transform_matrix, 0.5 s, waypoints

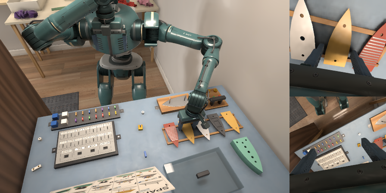R 286 38 339, 0 0 -100, 0 100 0, 110. L 478 399 20, 0 -1 -100, 25 -97 1, 65. Base. Camera 931 204 743, -67 -2 -74, -3 100 0
right matrix: -1.000 0.000 0.000 0.286 0.000 1.000 0.001 0.038 0.000 0.001 -1.000 0.339; gripper: 0.110
left matrix: 0.968 0.253 0.002 0.478 0.253 -0.967 -0.013 0.399 -0.001 0.013 -1.000 0.020; gripper: 0.065
base: 0.000 0.000 0.000

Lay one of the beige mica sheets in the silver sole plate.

left matrix: 0.967 0.253 0.002 0.478 0.253 -0.967 -0.013 0.399 -0.001 0.013 -1.000 0.020; gripper: 0.049
